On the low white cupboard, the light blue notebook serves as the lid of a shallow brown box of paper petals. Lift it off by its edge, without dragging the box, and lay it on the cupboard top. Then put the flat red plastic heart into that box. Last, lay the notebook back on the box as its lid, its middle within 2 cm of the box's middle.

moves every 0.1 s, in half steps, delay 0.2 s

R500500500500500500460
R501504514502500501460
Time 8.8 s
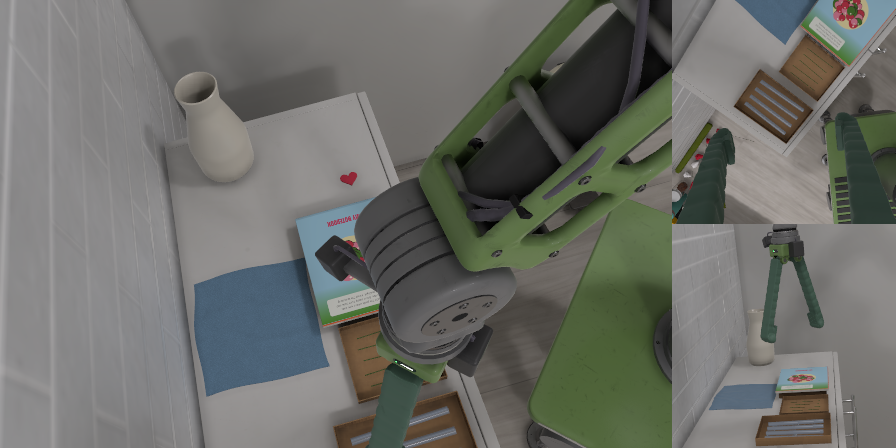C560 R506660292500600500550500586140e569508314

R504510539504500505460
R505518566510502508500
R507524588512502511500
R507528600512502511460
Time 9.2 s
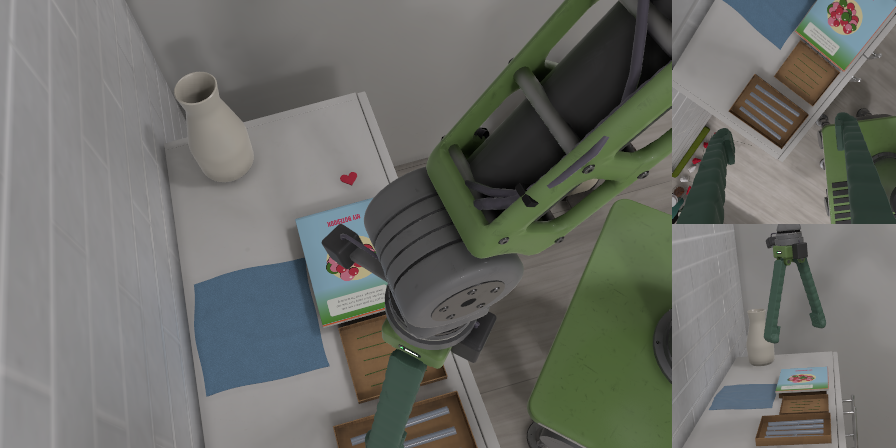C560 R507663300497600503551499586136e570507316

R508530602509502512460
R506530601508504511460
R504530600506504510460
R503532599503506511460
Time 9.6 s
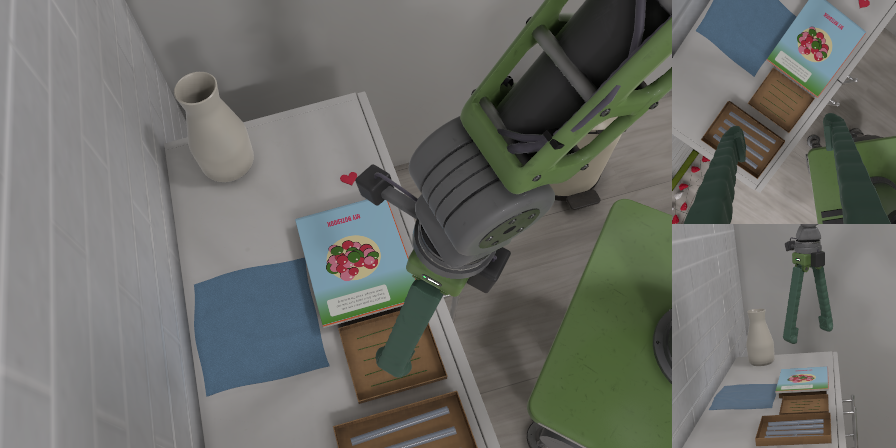C560 R509669322489599509553498585101e569506324

R503534599500508512460
R501534598496508511460
R499534598492510511460
R498534599488512514461
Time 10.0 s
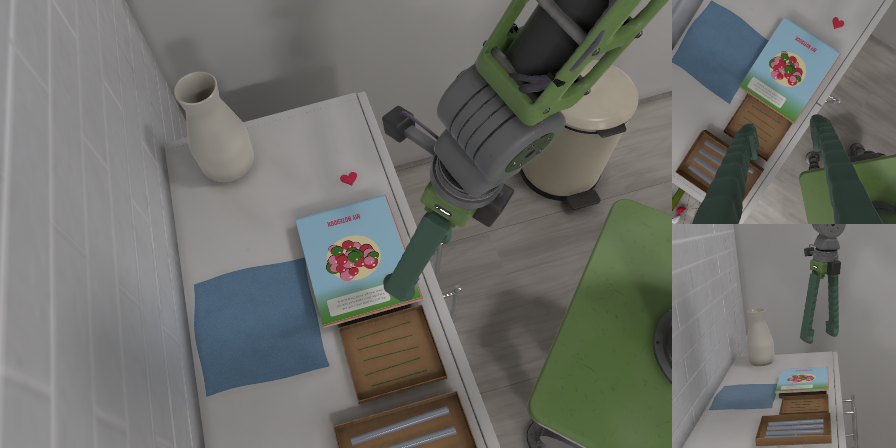C560 R510677344481598509557504582065e565508337

R495536597483512514500
R490534597481514514500
R487534595476514514500
R487538591473512515500
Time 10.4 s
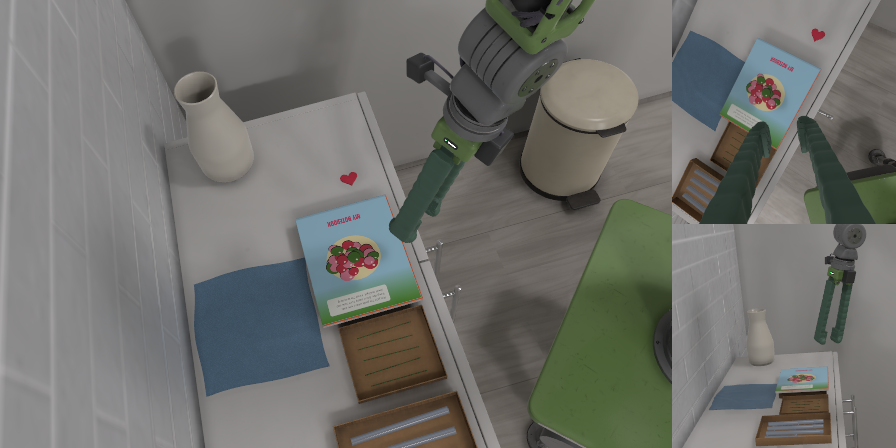C560 R509687368470595496564523573026e562515358

R486540584471510516500
R483540577470508518500
R481542572470504518500
R481542565471498516500
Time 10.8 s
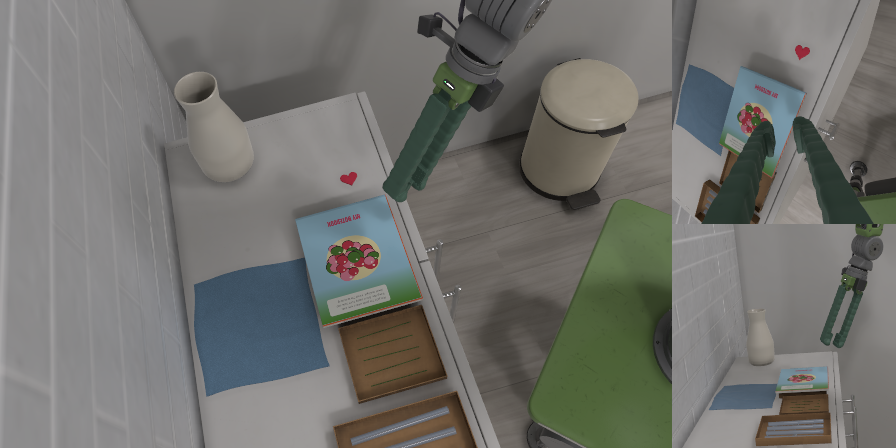C560 R506695383460589479565544562026e563528385

R479542559471492516500
R481538547474488513500
R486532533481488510500
R489520519492492507500
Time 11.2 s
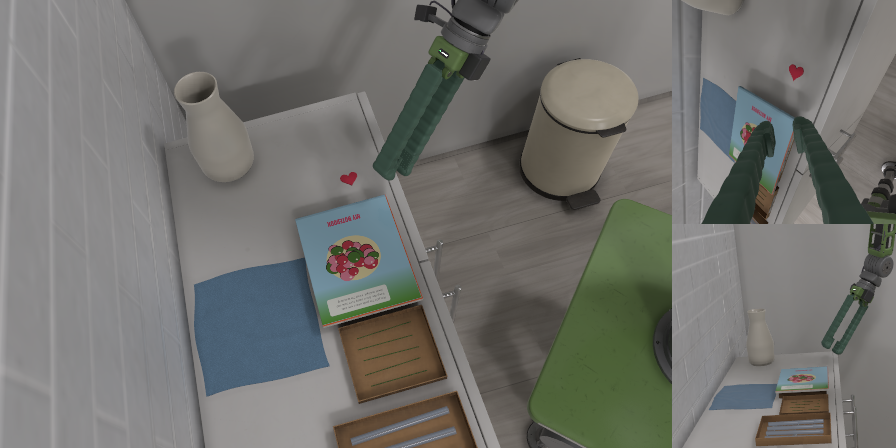C560 R502704396453577458556563553026e567550406

R496508507498496504500
hold
hold
R499502497
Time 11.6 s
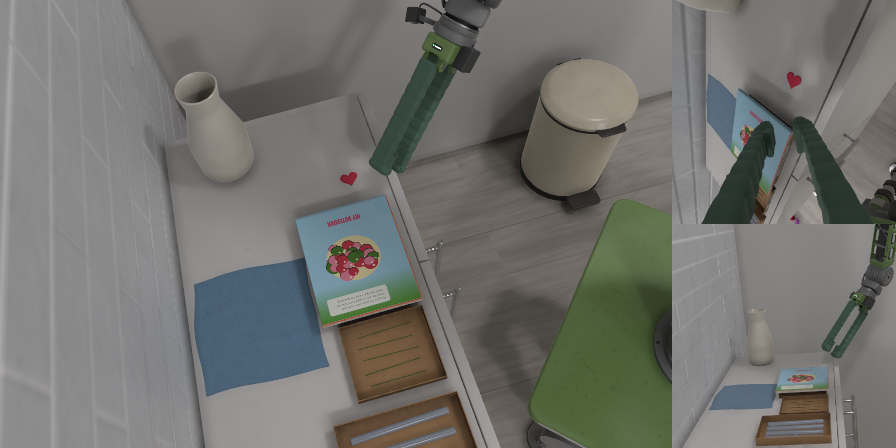C560 R501706399453574452552567552026e567557410

R497516485
R496530470
R494536465
R493534467
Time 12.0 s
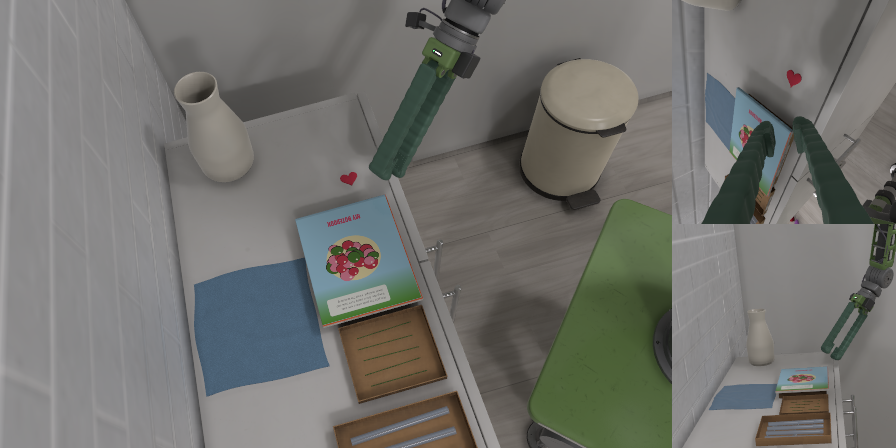C560 R501710395453574452552567552026e566559409

R489530474
R487524482
R487522486
R488518489
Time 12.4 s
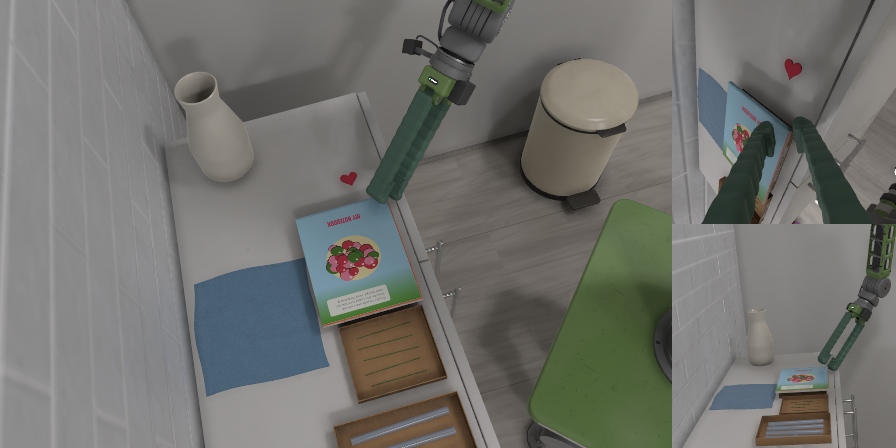C560 R499716389453574452552567553026e562564407

R492512493
hold
R500502500
hold
